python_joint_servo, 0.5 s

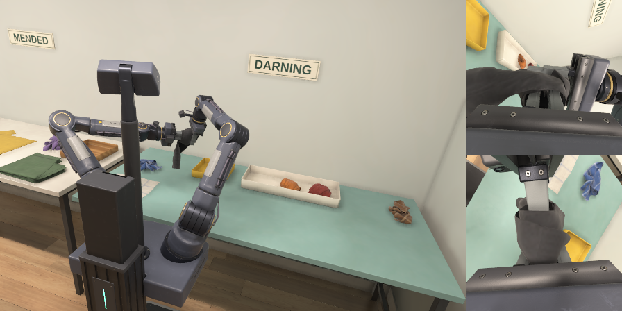R joints -10 31 36 70 -24 78 -85, 491 14 332, 15 34 -93, 76 56 33, 30. L joints 62 26 94 120 -159 0 -174, 471 26 356, 63 -76 -17, -15 -33 93, 12. Torso joints 458. Base. Camera -791 -537 861, 89 23 -40, 28 -96 8
right.servo_j([-0.179, 0.533, 0.621, 1.219, -0.412, 1.370, -1.491])
right.gripper.move(0.030)
left.servo_j([1.087, 0.457, 1.647, 2.093, -2.771, -0.004, -3.029])
left.gripper.move(0.012)
torso.move(0.458)
base.move(0.000, 0.000, 0.000)

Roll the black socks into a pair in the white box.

right.servo_j([-0.180, 0.532, 0.622, 1.220, -0.412, 1.371, -1.489])
right.gripper.move(0.026)
left.servo_j([1.084, 0.448, 1.643, 2.090, -2.769, -0.003, -3.027])
left.gripper.move(0.008)
